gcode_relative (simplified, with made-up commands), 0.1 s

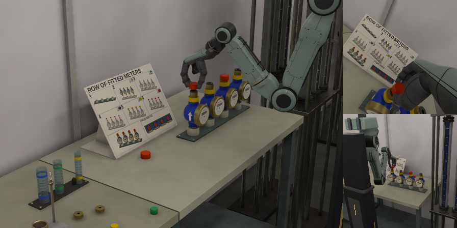R 543 136 231, 2 0 -100, 100 -1 2, 30, tips 19 32 148, 31 81 150, 8 82 149, -14 51 67. Base. Camera -606 1950 941, 53 -76 -37, -82 -57 0

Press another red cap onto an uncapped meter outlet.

G91 G1 X-0.2 Y0.3 Z-2.1 A0.0 B0.0 C0.0 S15.1
